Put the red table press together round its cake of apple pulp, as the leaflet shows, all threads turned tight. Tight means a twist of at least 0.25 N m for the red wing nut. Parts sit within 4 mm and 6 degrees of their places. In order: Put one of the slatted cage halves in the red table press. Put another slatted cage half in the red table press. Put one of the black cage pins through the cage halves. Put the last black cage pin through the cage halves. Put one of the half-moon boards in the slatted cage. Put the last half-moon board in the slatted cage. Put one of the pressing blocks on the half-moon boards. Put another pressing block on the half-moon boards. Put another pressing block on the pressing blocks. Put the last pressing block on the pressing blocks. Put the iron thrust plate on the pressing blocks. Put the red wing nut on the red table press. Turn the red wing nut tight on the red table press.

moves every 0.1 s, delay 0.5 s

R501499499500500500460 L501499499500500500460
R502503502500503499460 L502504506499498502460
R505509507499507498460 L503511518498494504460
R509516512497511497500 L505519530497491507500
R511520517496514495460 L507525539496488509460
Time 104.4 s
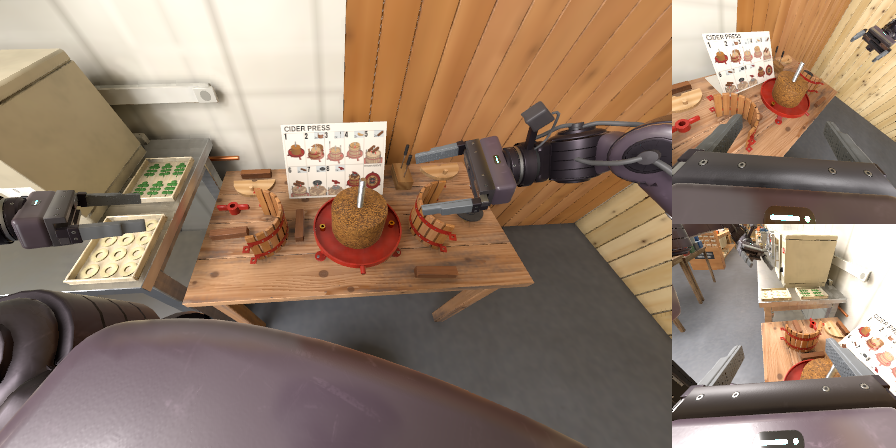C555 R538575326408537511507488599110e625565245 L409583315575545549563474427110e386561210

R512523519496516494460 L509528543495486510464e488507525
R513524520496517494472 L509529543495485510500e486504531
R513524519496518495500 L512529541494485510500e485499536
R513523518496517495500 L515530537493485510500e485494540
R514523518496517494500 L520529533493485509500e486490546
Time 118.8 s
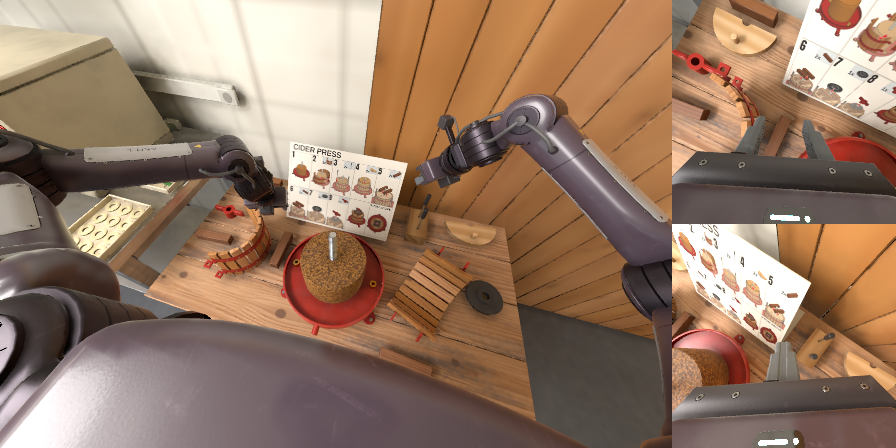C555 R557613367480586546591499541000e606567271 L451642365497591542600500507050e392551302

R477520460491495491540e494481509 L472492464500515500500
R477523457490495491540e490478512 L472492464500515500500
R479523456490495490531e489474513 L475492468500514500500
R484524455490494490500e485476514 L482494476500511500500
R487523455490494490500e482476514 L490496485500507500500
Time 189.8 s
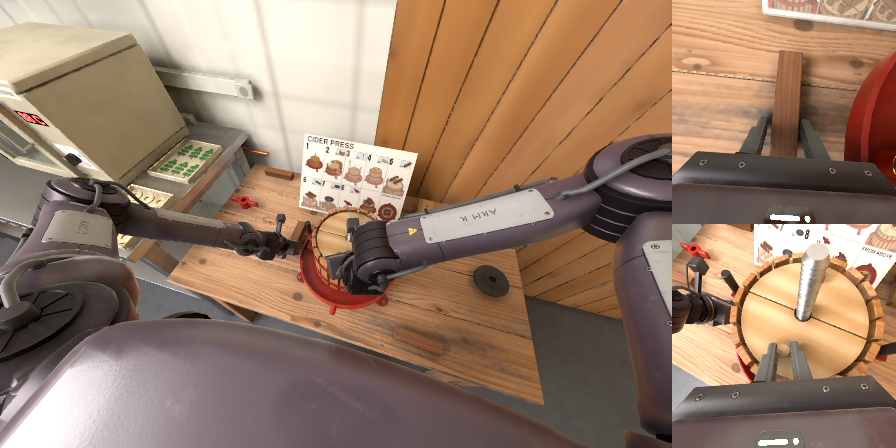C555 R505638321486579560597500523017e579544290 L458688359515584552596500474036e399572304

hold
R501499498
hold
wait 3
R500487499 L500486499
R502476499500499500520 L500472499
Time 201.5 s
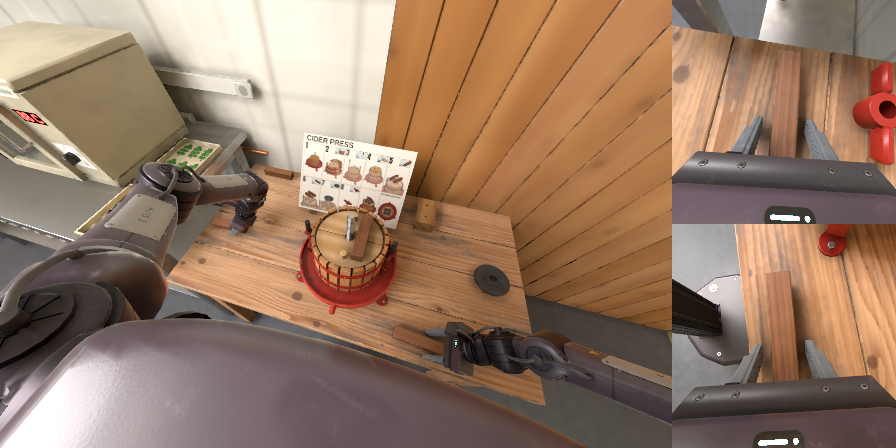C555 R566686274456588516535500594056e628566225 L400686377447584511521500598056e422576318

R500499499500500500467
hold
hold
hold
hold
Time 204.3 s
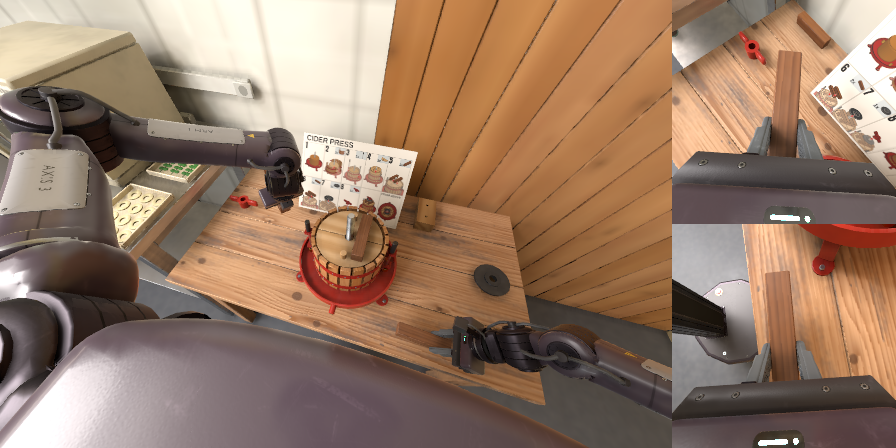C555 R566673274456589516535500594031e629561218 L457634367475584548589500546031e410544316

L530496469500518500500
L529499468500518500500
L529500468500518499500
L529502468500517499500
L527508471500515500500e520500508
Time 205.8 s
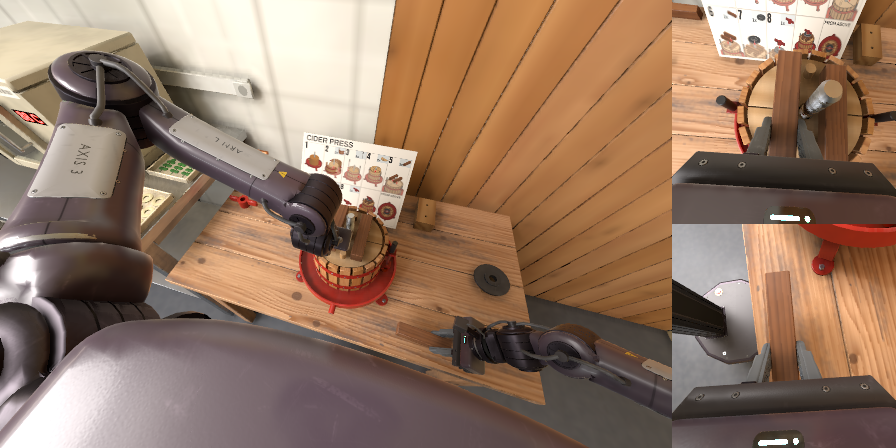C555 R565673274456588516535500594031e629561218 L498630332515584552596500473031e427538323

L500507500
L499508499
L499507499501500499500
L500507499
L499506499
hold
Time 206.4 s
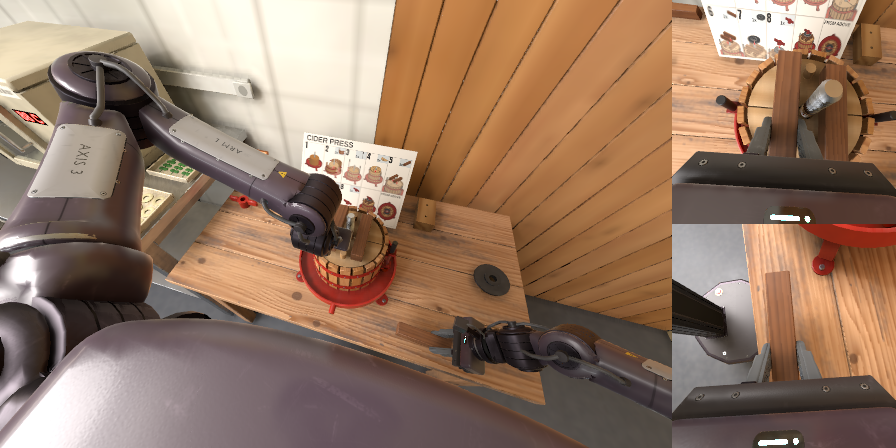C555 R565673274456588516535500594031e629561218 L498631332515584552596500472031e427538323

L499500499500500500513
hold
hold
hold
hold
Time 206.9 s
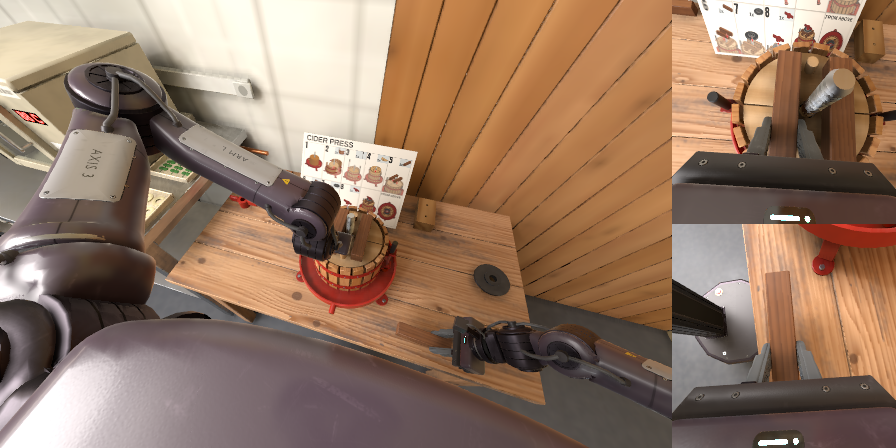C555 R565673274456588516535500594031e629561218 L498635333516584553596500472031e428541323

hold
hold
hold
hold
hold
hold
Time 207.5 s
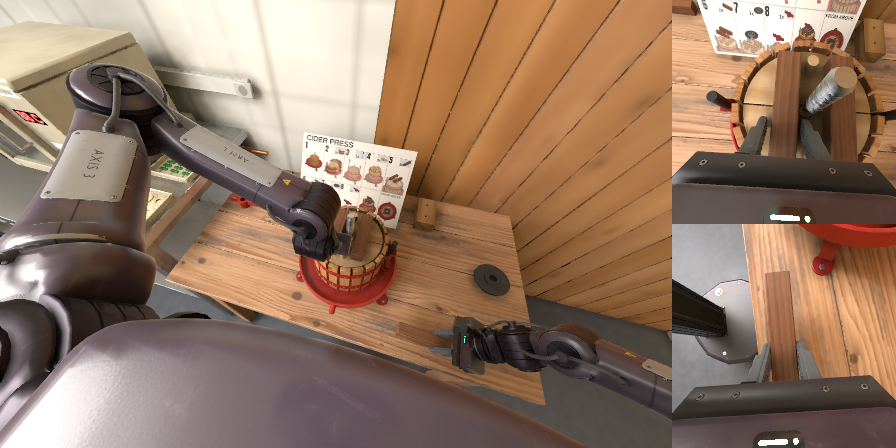C555 R565673274456588516535500594031e629561218 L498636333516584553596500472044e428541324

L498499499
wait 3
R501488507500499500500 L499487499
R502476515500497500500 L499474499
R503466522500496500500 L499467499
R503460526500495500500e501488508 L499464500500500500512e495476493
R503456527500495500500e501487511 L499461504500499500500e497465489
R502455527500495500500 L500461509499497500500e500460486
R499455526500495500500 L504472524498491501500e507469491
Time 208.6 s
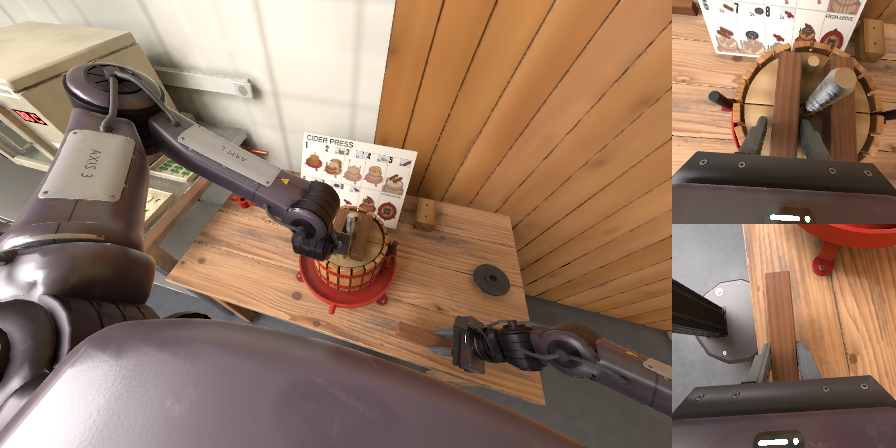C555 R566672275456588516534500594031e629560218 L498633332516584553596500472044e427540323

R496454525501494500500 L506486541496486501500e515486498
R493454523500494501500 L507500549495483500500
R490453521500494501500 L506509550496482500500
R485453518500495500500 L504514548496482500500
R481453515500495500500 L503514546496482500500
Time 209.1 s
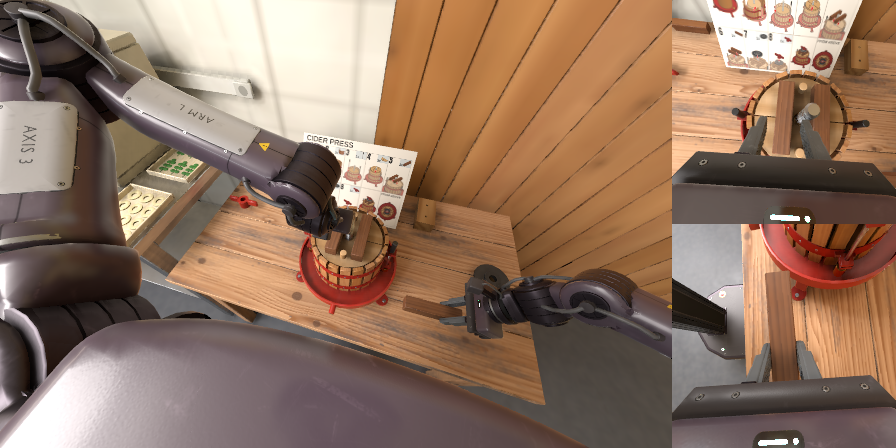C555 R568650289455588512526500597031e630554221 L499614334515584552597499474044e425524318

R478454512500494500500 L500514543497482500500
R476454510500494500500 L498514540497482499500
R473455509500495500500 L495514538497482498500
R471456507500495501500e489479524 L493515535497482498500
R471458506500495501500 L490515531496482499500
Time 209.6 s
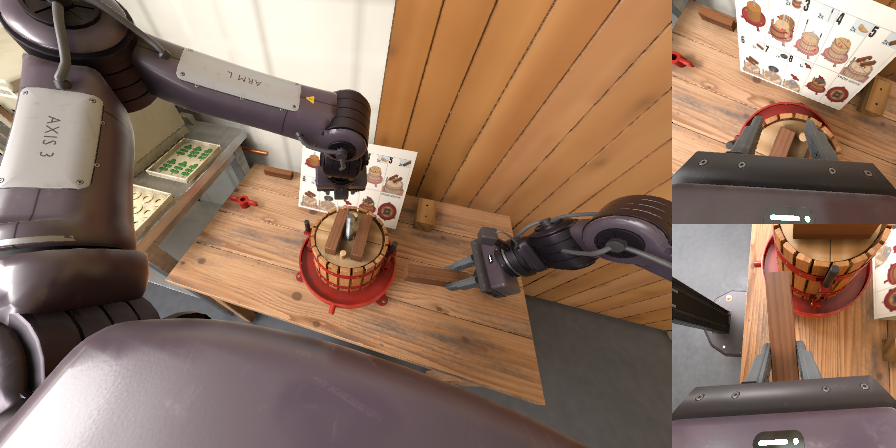C555 R564625301454588507515500599031e629548230 L502614360498588547600499505056e436524320

R473462505501496500500 L486514527496482498500
R480472503500497500500 L482513523497482498500
R487481501500498500500 L478513519498482498500
R493491500 L475513515498482497500
R498497499500499501500 L471513511497482497500
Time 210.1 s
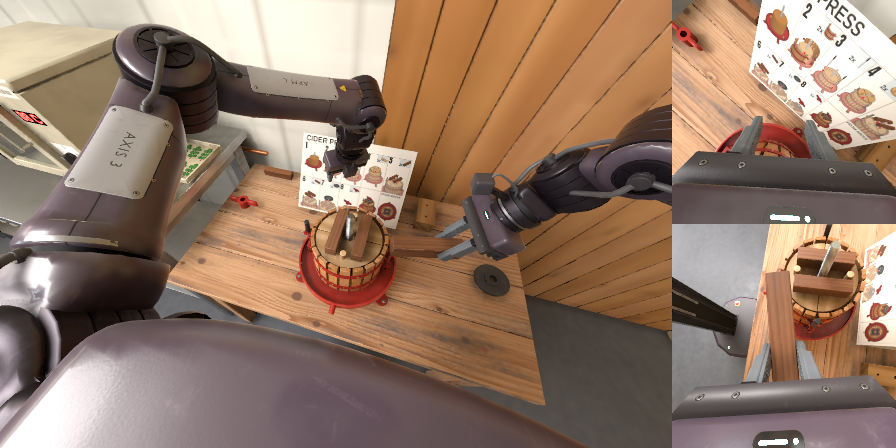C555 R550600307453588502505500600031e625538242 L501622382485592537592499539056e450533324

L467513507497482497500
L464513502498482497500
L459514498498481496500
L455514495498482496500
R498499499 L453513493498482496500
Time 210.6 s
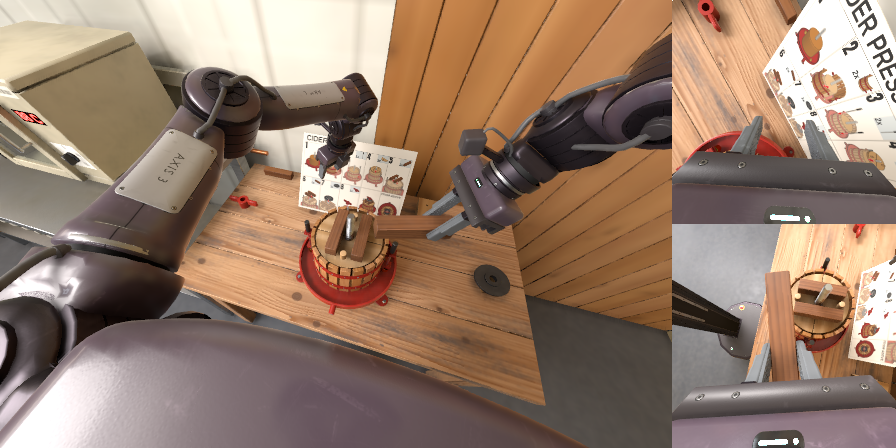C555 R542587308453589500500500600031e620531249 L491630395478595524573500568056e460544324

L453513491499482496500e470505502
L452513489499482496500e467504499
L450513487499482496500e465506498
L451512486499483496500e465507495
L456510487499485496500
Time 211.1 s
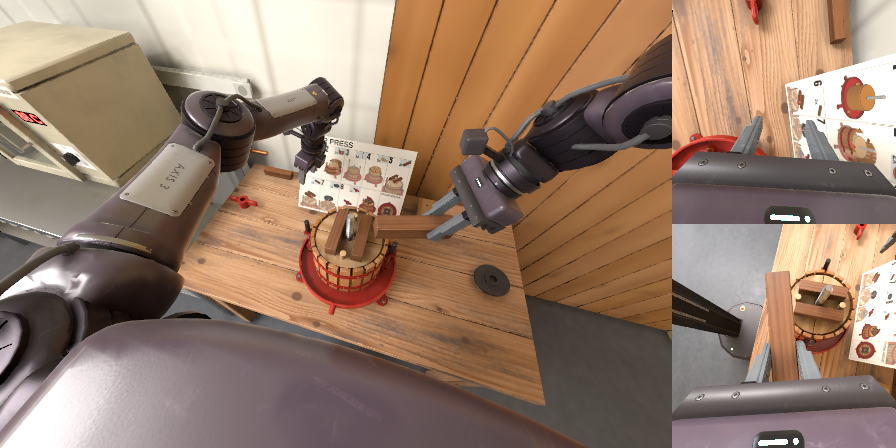C555 R542587308453588500499500600031e620532249 L471638397478597511545500589056e452551326

L467508490499489497500
L480505493500493499500
L491501496
L498499497500499500500
hold
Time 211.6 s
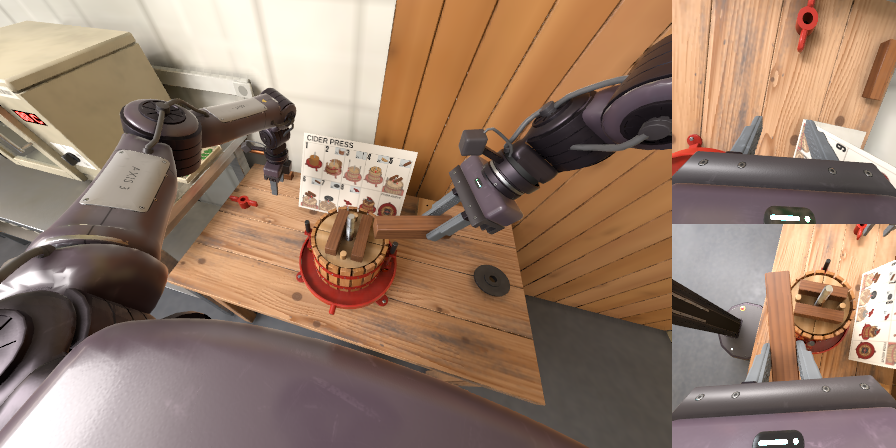C555 R542587308453588500499500600031e621532249 L445646391483599502512500599056e431553324

hold
hold
hold
R500499498 L501498498
R500499497
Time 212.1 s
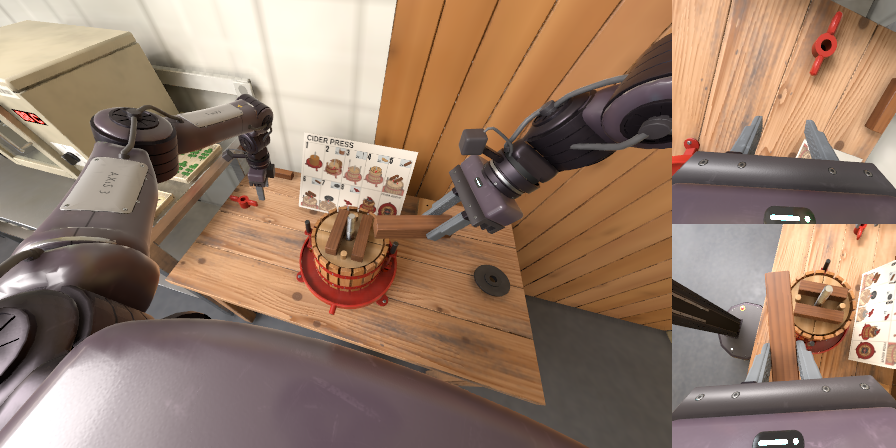C555 R542587309453588500499500600031e621532249 L434649389486599500500500600056e424554322

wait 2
L501499498
hold
B501502498
B504510494
R500499499 B509521487
B514531480
B519540475
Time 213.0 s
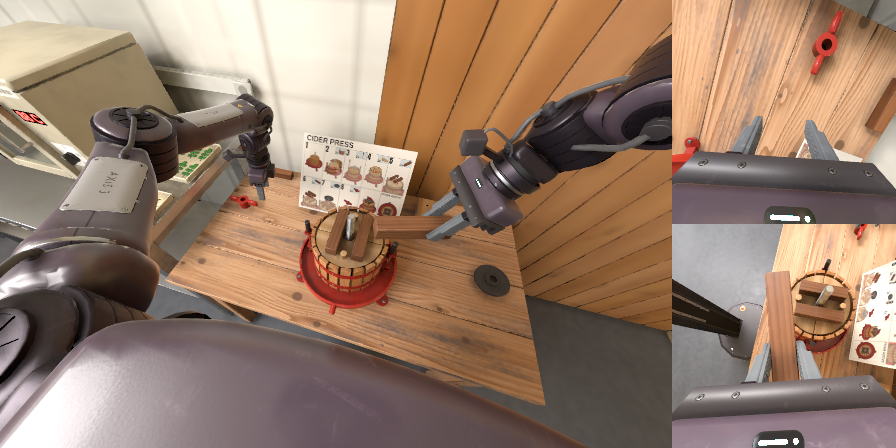C555 R542587308453588500499500600031e621532249 L435648389486599500500500600056e424554322

B523547471
B525552467
B526555464
B527556463
B527555464
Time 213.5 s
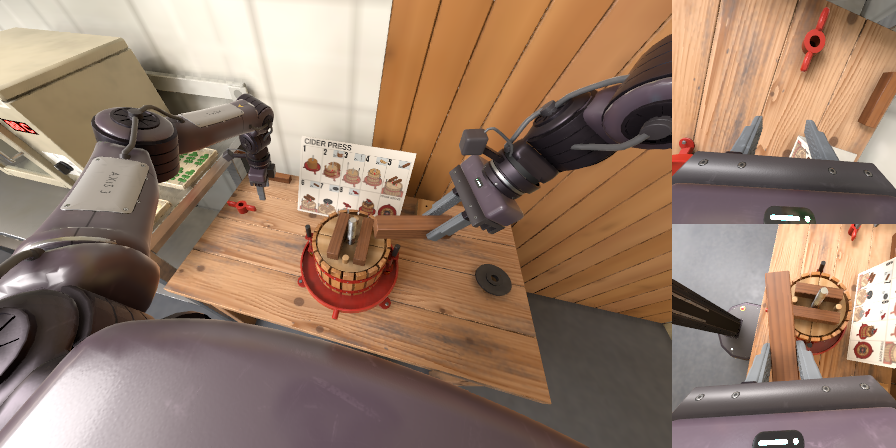C555 R541587309452588500499500600031e620532250 L434648390486599500500500600056e423554324

B526553466
B523549469
B520542473
R502499497 B516534478
B511525484
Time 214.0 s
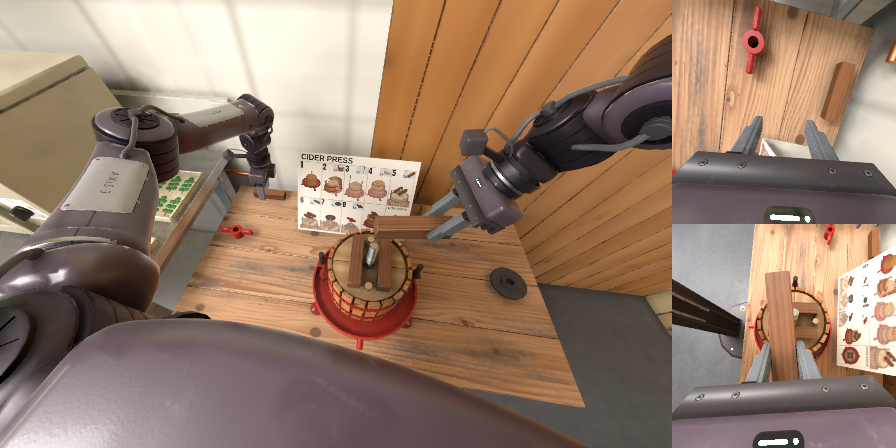C555 R542587308453588499499500600031e621532249 L435649389486599500500500600056e424554322

L502497496 B506515490
hold
hold
hold
hold
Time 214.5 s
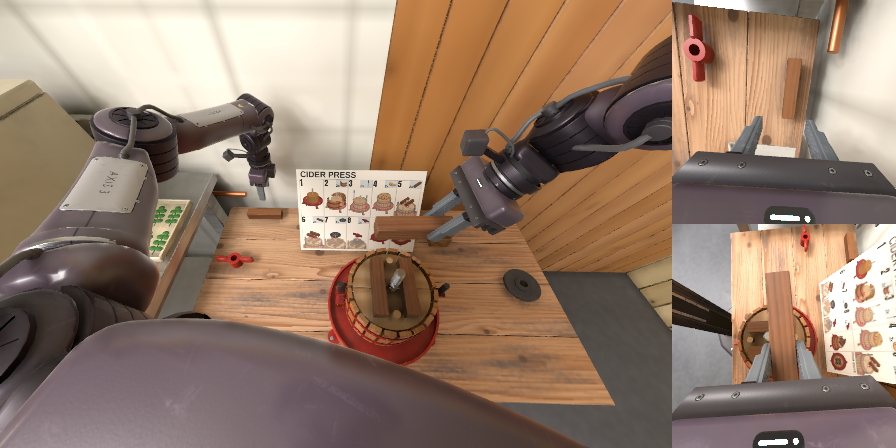C555 R542587308453588499499500600031e622532247 L435649388486599499500501600056e425554321

hold
hold
hold
hold
hold
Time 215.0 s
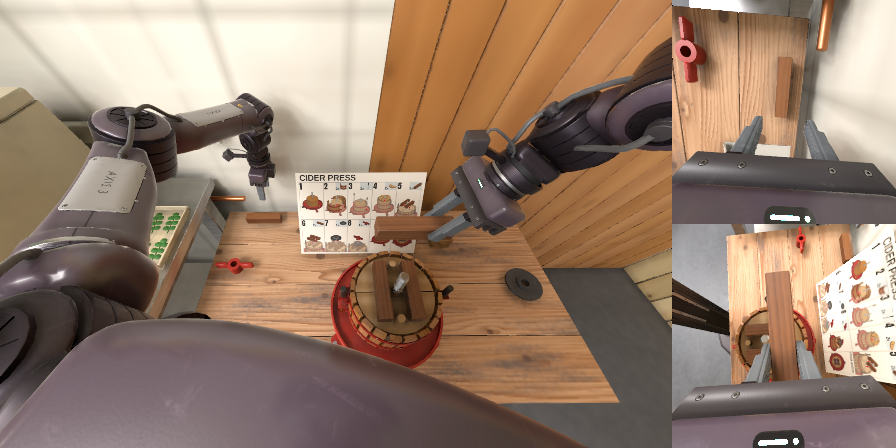C555 R542587308453588500499500600031e621532249 L435648389486599500500500600056e423554323

hold
R500500499 L500500498
R500505499e499506503 L500505498e506508502
R500513499e499513502 L500512498e506515502
R500520498e499519502 L500519498e506521502
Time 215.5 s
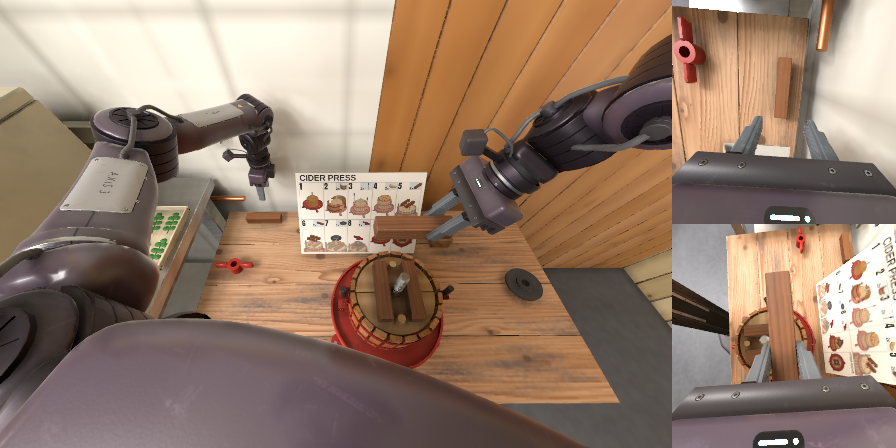C555 R542587308453588499499500600031e621532248 L435649389486599500500500600056e424554322

R500523498e499521502 L501523499e506524502
R501521499e499521502 L501522499e506524502
R501521498e499522502 L500521498e505524501
R500519498e499520502 L500518498e504522501
R500519498e499520503 L500518497e504521501
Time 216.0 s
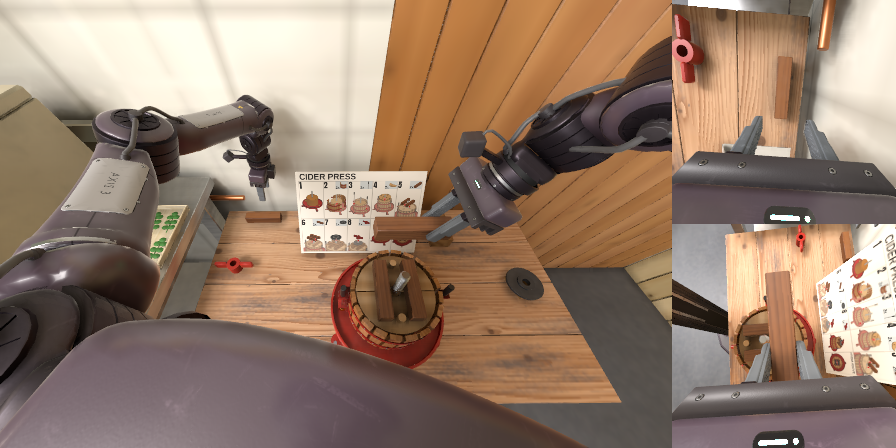C555 R542588308453588500499500600031e621532249 L435649389486599500500500600056e424554322

R500516499e499518503 L500516498e505519501
R500515499e499517502 L500515498e505519502
R500511499e498515502 L500511499e504517501
Re498509502 L500504498
L500499498
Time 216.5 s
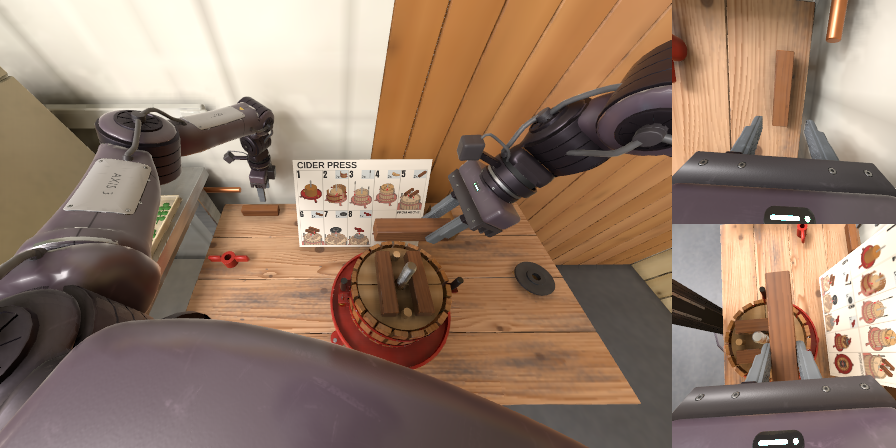C555 R542589308453588499499500600031e621532249 L435650389486599500500500600056e424555322

R500499498
hold
hold
R502511499 L499512496
R503521498499500499500 L498525494501499500500
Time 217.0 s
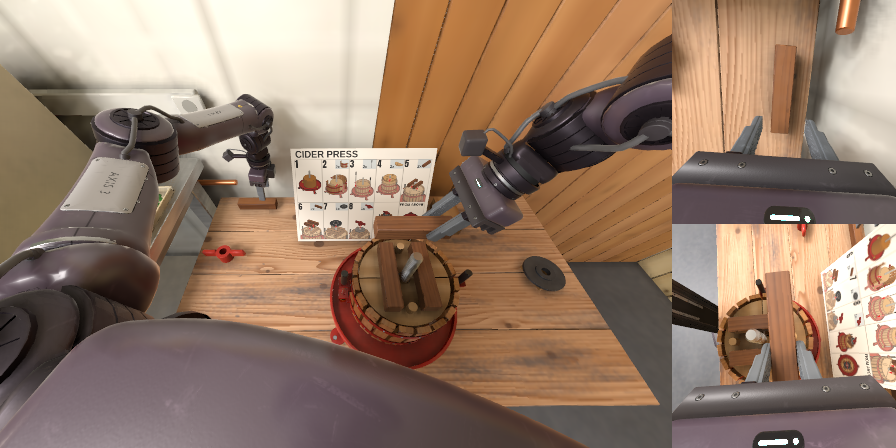C555 R542587308453588499499500600031e621532249 L435648389486599500500500600056e424554322

R503524495 L497529495
R502522494 L497525497
R501519493 L498520498
R501516493 L498514498500500500460
R500514495 L499507498500500500460
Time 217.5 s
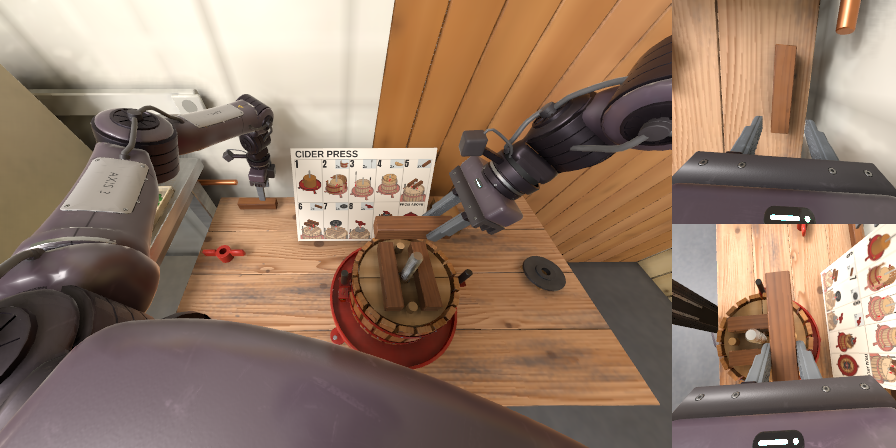C555 R542589308453588500499500600031e621533249 L435650389486599500500500600056e424555322

R500511497 L500501499500500500460
R500508498 L500499498
R500506498
R500503498 L500499498500500500460
R500502499500500499513 L500499498500500500468
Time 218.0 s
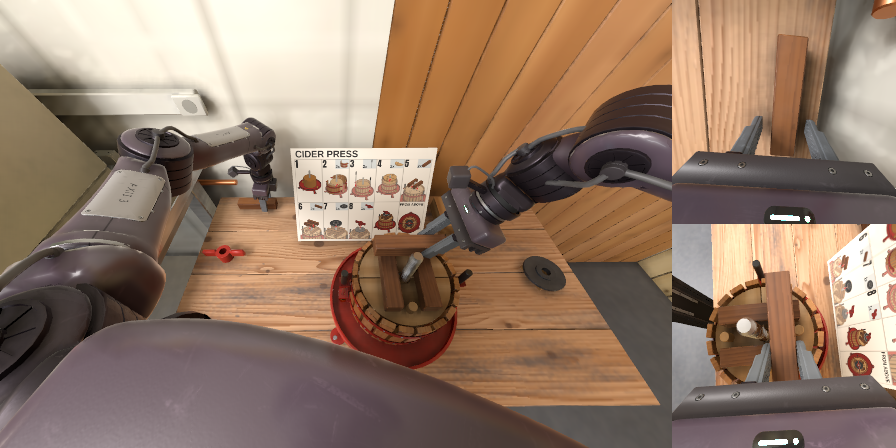C555 R543600306454589499499501600031e623537248 L433663387486599500499500600056e426562322

hold
L500499499
hold
hold
R500500499
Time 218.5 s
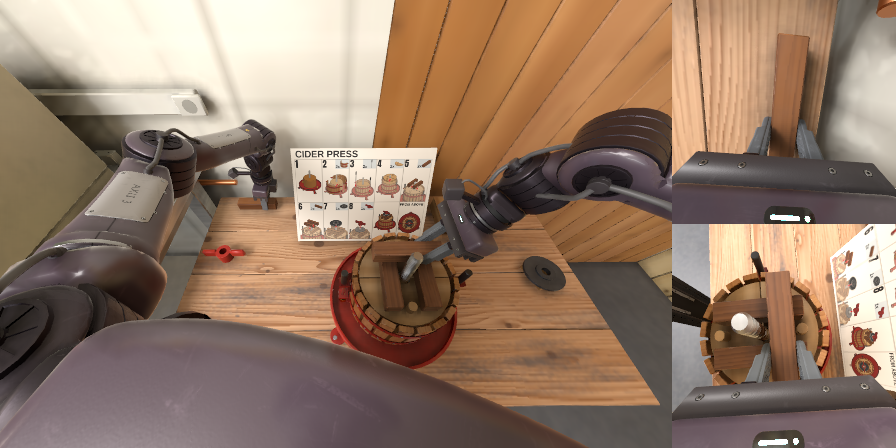C555 R543605305454589499499501600031e623539248 L433664388486599500499500600031e427563322

hold
hold
hold
R500487498 L500486498
R501474498500500500528 L501472497
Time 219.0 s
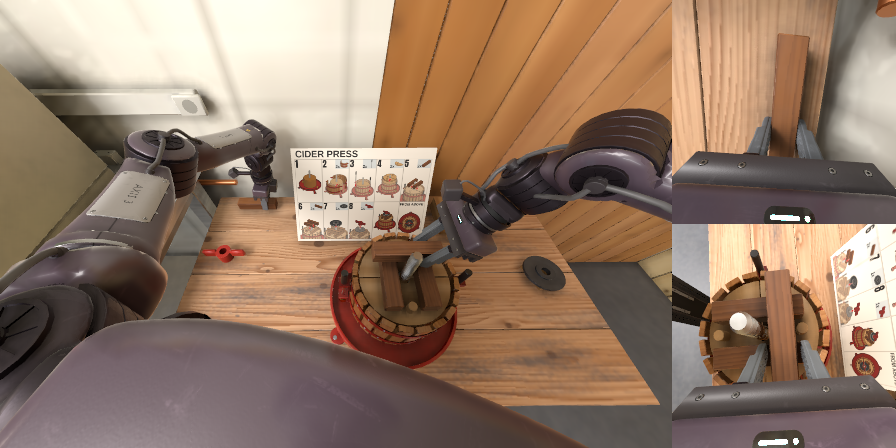C555 R543605306454589499499501600044e623539249 L433664388486599500499500600031e427563323

R504468499501501500500 L502463495501502500500
R510470500500502499500e499485495 L504460492500505500500
R526487502499506497500e502490490 L510455488500510500500e487470496
R542507504499509495500e505495483 L516451483500514500500e486464494
R551518505500511495500e506500482 L518450479500516501500e489463491
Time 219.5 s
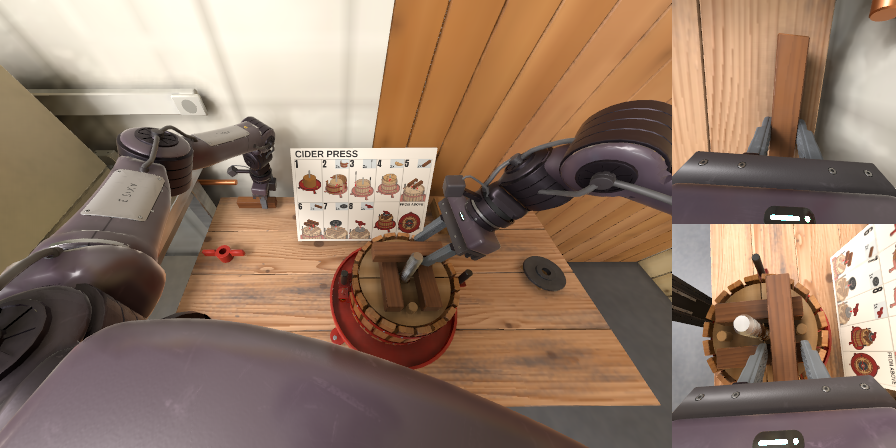C555 R543601305454589499499501600044e623539248 L433660387486599500499500600031e426562322

R553520506500511494500e506503484 L518450479500517501500e493464491
R551522505499511494500e503500488 L517452479499517500500e495466491
R550523505499511494500e502501491 L517455479499518500500e498468490
R550523505498511493500 L518463479500518500500e499474491
R550524504497511493500 L520473478500518500500
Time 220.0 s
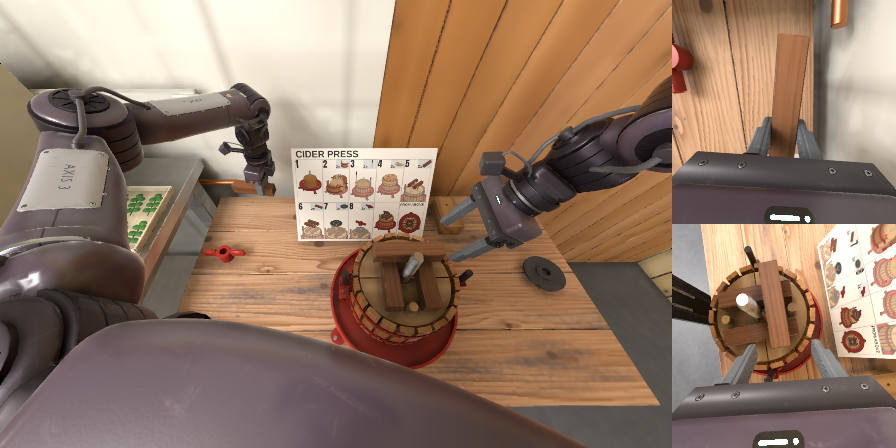C555 R557595307459591503509501600072e624533242 L439637382487599503516499599031e415546319

R549525505498511494500 L520481478500519500500e499487494
R549525505497511495500 L520486478499519500500e502484494
R549524504497511495500 L520489477499519500500e503486495
R549524504497511494500 L519490478500519500500
R548525504497511494500 L519491478500519500500
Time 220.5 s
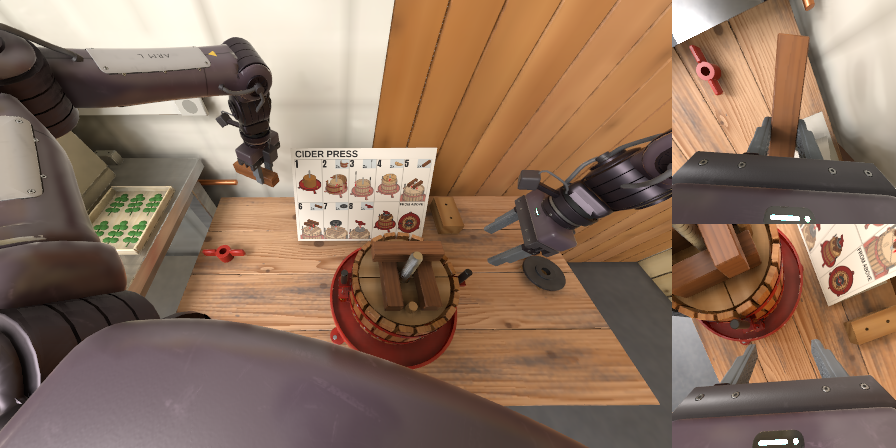C555 R585608311470595507530502595072e626535235 L448614371488599508548499588031e410528312

R548524505497511494500 L519491478500519500500
R548524505498510494500 L519491478500518500500
R548524504498510494500 L519491477500518500500
R548524504497511494500 L519491477500519500500
R548524505497511495500 L519491477500519500500
